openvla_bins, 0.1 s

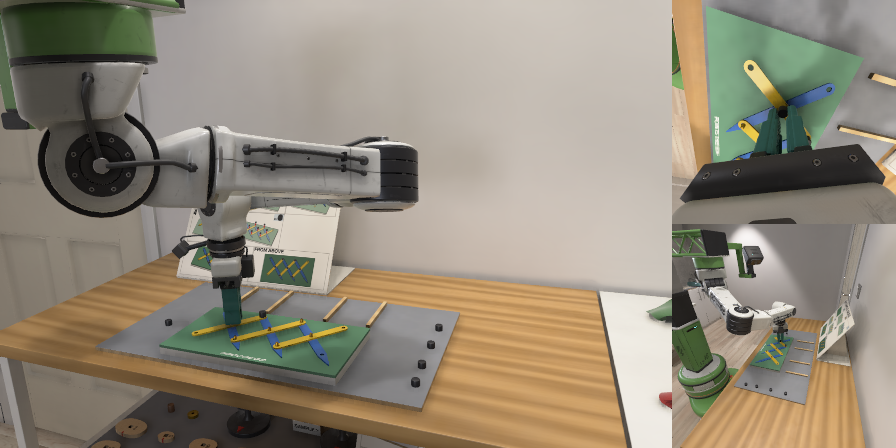R -194 173 1003, 4 97 25, -7 -25 97, 13. Base. Camera 461, -4 -97 -25

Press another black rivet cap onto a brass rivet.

128 130 129 128 128 128 0 128 128 128
